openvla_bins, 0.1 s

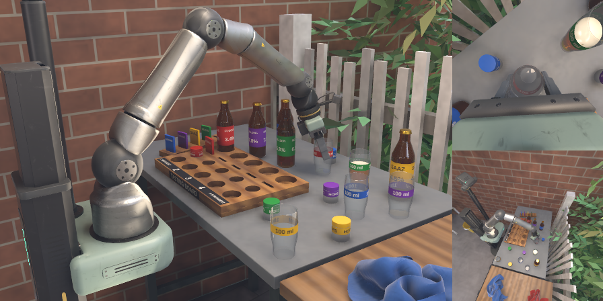R 295 5 1397, 37 88 29, 0 32 -95, 58. Base. Camera 522, -3 -95 -32

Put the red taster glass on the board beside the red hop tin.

128 128 128 128 128 128 118 128 128 128
